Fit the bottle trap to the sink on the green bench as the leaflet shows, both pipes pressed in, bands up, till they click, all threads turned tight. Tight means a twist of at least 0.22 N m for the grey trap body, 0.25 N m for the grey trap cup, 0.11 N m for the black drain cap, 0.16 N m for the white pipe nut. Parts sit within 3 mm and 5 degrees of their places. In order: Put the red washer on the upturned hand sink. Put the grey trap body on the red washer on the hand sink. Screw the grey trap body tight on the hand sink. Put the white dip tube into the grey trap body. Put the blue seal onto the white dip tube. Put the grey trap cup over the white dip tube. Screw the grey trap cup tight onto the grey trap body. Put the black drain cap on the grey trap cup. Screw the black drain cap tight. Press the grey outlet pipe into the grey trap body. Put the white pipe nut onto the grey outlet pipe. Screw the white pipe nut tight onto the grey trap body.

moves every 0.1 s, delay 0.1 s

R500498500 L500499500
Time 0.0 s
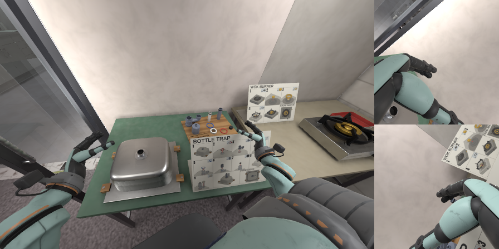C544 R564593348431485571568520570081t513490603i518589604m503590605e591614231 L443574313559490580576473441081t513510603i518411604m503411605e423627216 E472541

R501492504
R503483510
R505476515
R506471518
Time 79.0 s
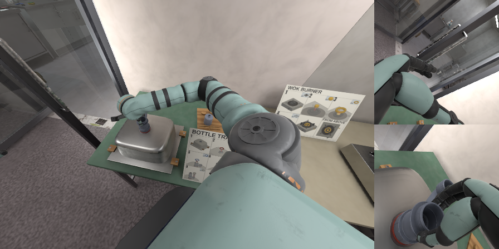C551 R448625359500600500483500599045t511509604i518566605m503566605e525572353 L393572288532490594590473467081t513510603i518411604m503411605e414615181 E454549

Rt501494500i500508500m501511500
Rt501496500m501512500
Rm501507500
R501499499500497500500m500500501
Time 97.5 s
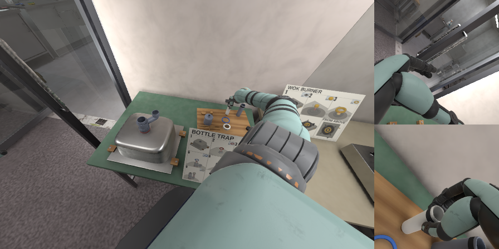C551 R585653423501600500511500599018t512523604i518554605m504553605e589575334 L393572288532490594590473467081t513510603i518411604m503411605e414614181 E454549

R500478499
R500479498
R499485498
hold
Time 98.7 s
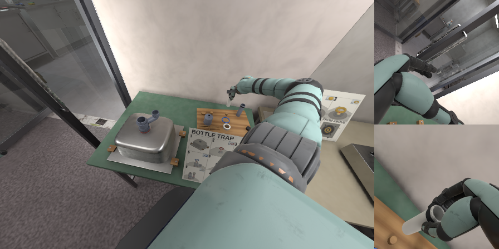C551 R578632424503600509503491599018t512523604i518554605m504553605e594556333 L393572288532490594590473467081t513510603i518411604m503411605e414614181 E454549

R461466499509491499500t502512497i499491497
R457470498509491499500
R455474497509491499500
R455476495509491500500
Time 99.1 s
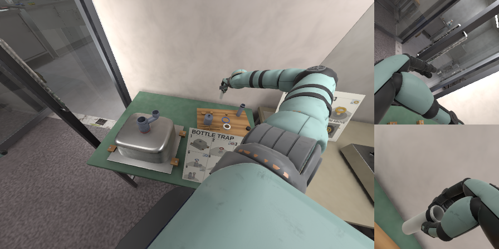C551 R559619424503597523489477597018t513523604i518554605m504553605e595550333 L393572288532490594590473467081t513510603i518411604m503411605e414615181 E454549

R454478494509490500500
R453481492508490501500
R452483490507491501500
R452484488507491501500
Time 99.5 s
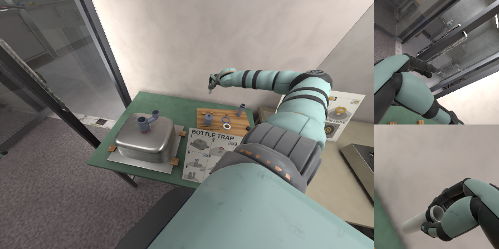C551 R538611421499594535476466591018t513523604i518554605m504553605e594555334 L393572288532490594590473467081t513510603i518411604m503411605e414615181 E454549

R452485487506491502500
R453487485505491502500
R454488483504491502500
R454489481502491502500
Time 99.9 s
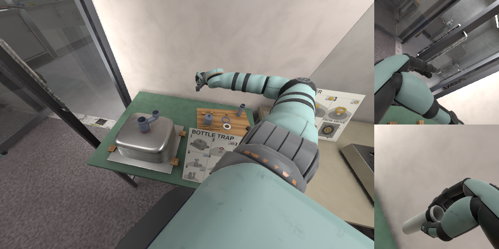C551 R517606415492590542465458584018t513523604i518554605m504553605e590563336 L393572288532490594590473467081t513510603i518411604m503411605e414615181 E454549

R454489479501490502500
R455490477500490501500e485508510
R456490476499491501500e483507511
R457490474498491501500
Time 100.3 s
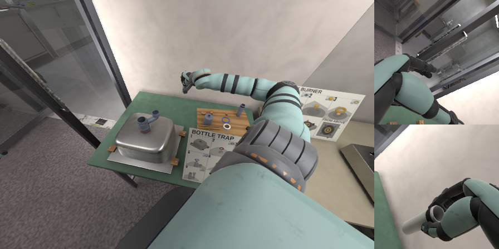C551 R497602406485590540455457578018t513523604i518554605m504553605e583567341 L393572288532490594590473467081t513510603i518411604m503411605e414615181 E454549

R458492472497490500500
R459492471496490500500
R460492469495490499500
R461492467494490498500
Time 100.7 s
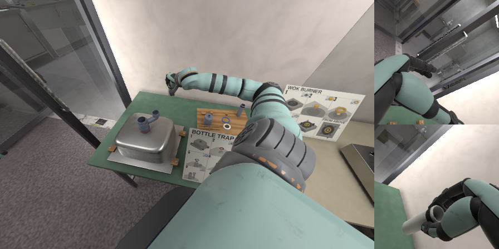C551 R479600394480592533443462573018t513523604i518554605m504553605e573571346 L393572288532490594590473467081t513510603i518411604m503411605e414615181 E454549

R462492466494489497500
R464493465493489496500
R465494463492489495500
R467494461491489494500
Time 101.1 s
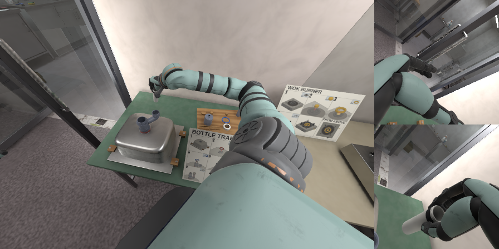C551 R462598378482596520430474566018t513523604i518554605m504553605e560573351 L393572288532490594590473467081t513510603i518411604m503411605e414615181 E454549

R469495461490488493500
R473497464491488492500
R478500468492489492500
R485507477493491494500
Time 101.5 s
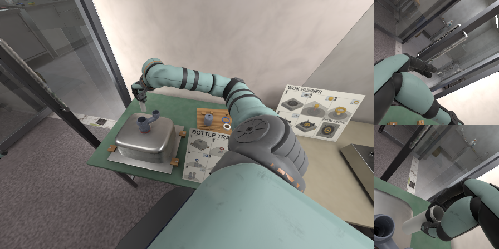C551 R451598362492600505417491555018t513523604i518554605m504553605e546572354 L393572288532490594590473467081t513510603i518411604m503411605e415615181 E454549

R492512487495493496500
R498509494
R500502498
hold
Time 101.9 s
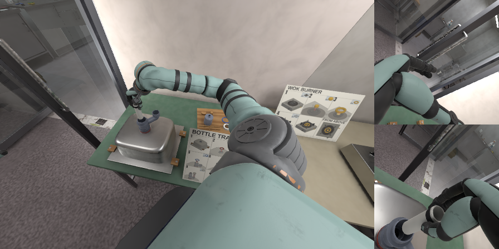C551 R448602358496600500414497550018t513523604i518554605m504553605e543574353 L393572288532490594590473467081t513510603i518411604m503411605e415615181 E454549

hold
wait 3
R502499500
hold
hold
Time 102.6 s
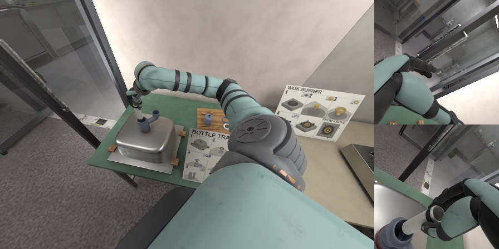C551 R449602359496600500414497551018t513523604i518554605m504553605e543574353 L393572288532490594590473467081t513510603i518411604m503411605e415615181 E454549

hold
R500503499500500499500
R499508499
R499509500499500499500
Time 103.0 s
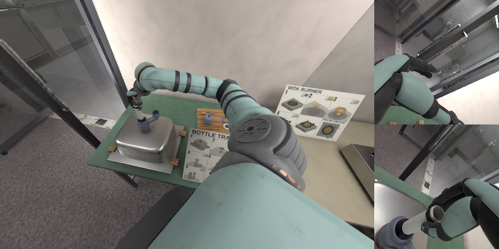C551 R448604359497600500414497551018t513523604i518554605m504553605e543575353 L393572288532490594590473467081t513510603i518411604m503411605e414615181 E454549

R500508500
R501509499
R501510499
R501513499
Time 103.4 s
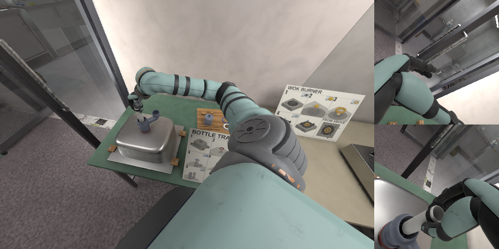C551 R448608359497600499414498551018t513523604i518554605m504553605e543577352 L393572288532490594590473467081t513510603i518411604m503411605e414615181 E454549

R501516499
R501515499
R500513499
R501511499
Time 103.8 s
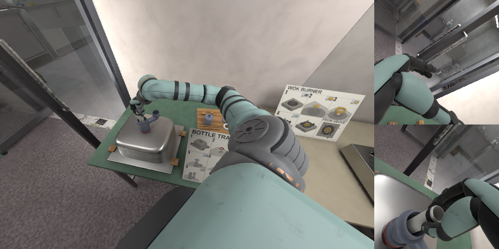C551 R448616359497600499414498551018t513523604i518554605m504553605e543581351 L393572288532490594590473467081t513510603i518411604m503411605e414615181 E454549

R501508499
hold
hold
hold
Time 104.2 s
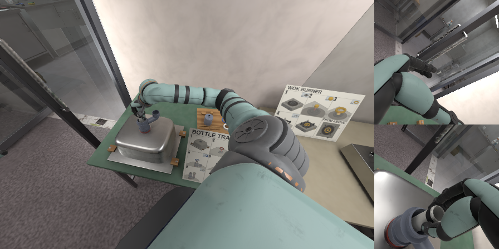C551 R448618359497600499414498550018t513523604i518554605m504553605e544582350 L393572288532490594590473467081t513510603i518411604m503411605e414615181 E454549

R500502499t502516496i499489496m500496499
R500504499t503524491i499483493m500493497
R501505499t504527489i499482492m500492497
R501507500t504528489i499482493
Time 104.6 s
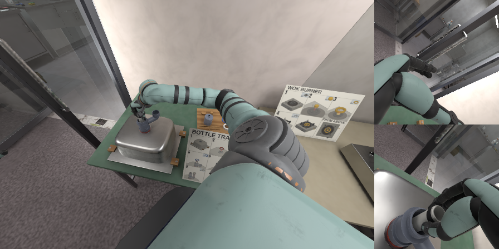C551 R448618359497600499414498551016t513524604i518553605m503552604e543583351 L393572288532490594590473467081t513510603i518411604m503411605e414615181 E454549

R501508500500500500500
R501510500
Rt503528489m501491497
hold
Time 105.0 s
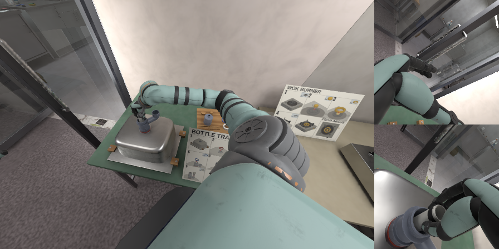C551 R448619360496600499414497551016t513524604i518553605m503552604e543583351 L393572288532490594590473467081t513510603i518411604m503411605e414615182 E454549

hold
R500505500t503526490i498484494m501492498
R500503500
R501501500t502524491i499485495m501493498
R501499500
R501497500t502523492i500485495
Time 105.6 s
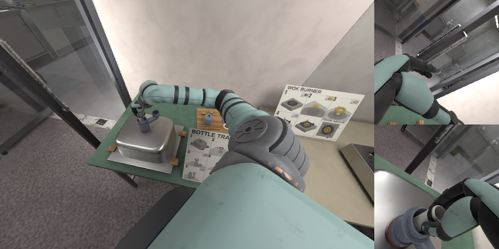C551 R448619359497600499414498551017t513523604i517553605m503552605e543583351 L393572288532490594590473467081t513510603i518411604m503411605e414615182 E454549

R501495499m500493497
Ri499486495
hold
hold
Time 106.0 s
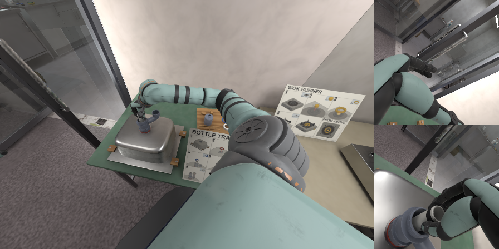C551 R448618359497600499414498551017t513523604i518553605m503552605e544582350 L393572288532490594590473467081t513510603i518411604m503411605e415615181 E454549

Rt501512497i499493498m500497499
Rt500499500i500499500m501500500
Rt500499500i500501500m500501500
Rt500499500i500501500m500502500
Rt500499500i500502500m500502500
Rt500498500i500502500m500503500
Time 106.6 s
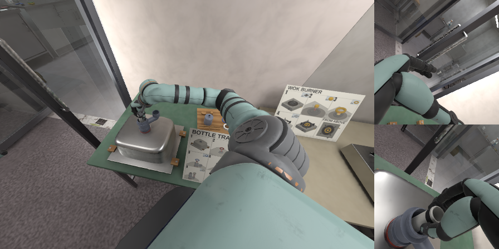C551 R448618359497600499414498551021t513521605i518555606m503554605e544582350 L393572287532490594590473467081t513510603i518411604m503411605e415615181 E454549

Rt500493500i500508500m500509500
Rt500490500i500511500m500512500
Rt500492500
Rt500496500
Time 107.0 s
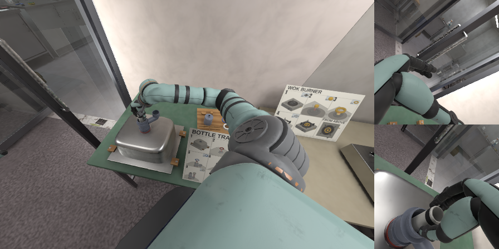C551 R448618359497600499414498551038t513513605i518564606m503564605e544582350 L393572288532490594590473467081t513510603i518411604m503411605e414615181 E454549

hold
hold
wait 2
R500494499
R500485499
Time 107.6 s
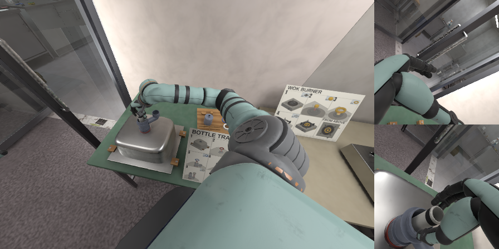C551 R448618359497600499414498551044t513511605i518567606m503567605e544582351 L393572288532490594590473467081t513510603i518411604m503411605e414615181 E454549

R501478500
R501474499
R501475499
R500479499
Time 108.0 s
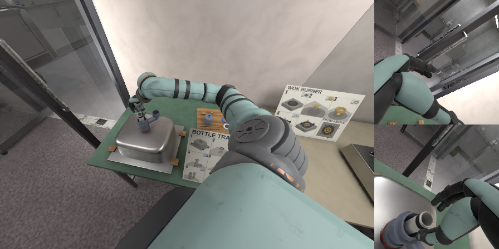C551 R448608359497600499414498551044t513511605i518567606m503567605e543576353 L393572288532490594590473467081t513510603i518411604m503411605e415615181 E454549

R500486499
hold
R501497499
hold
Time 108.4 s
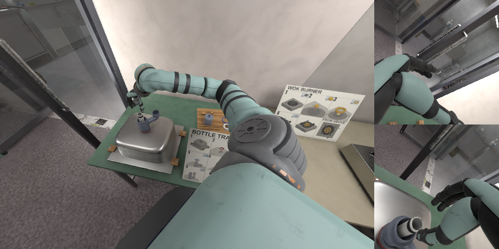C551 R448604359497600499414498551044t513511605i518567606m503567605e543575353 L393572288532490594590473467081t513510603i518411604m503411605e415615181 E454549

hold
Rt500499500i499502500
Rt500495501i498507501m500491496
Rt500488500i497514500m501478484
Rt500483499i496517499m502473468
Rt500484498i496514497m502481465
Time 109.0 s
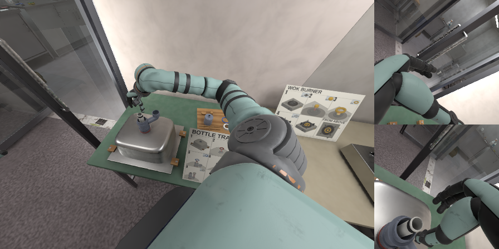C551 R448604359497600499414498551049t513503605i516578606m504550595e543575353 L393572288532490594590473467081t513510603i518411604m503411605e414615181 E454549

Ri498508498m501491475
hold
Rm500499496
hold
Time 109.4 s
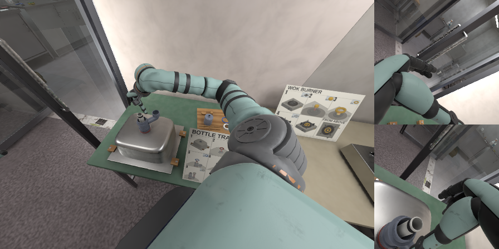C551 R448604359497600499414498551060t512490603i513589604m505536564e543575353 L393572288532490594590473467081t513510603i518411604m503411605e415615181 E454549

R502492501501496501500t500508500i499495501
R505479504501490503500t500511498i499490499
R510472508502483505500t500508498i500491498
R515471514504477507500t500504497i500495497
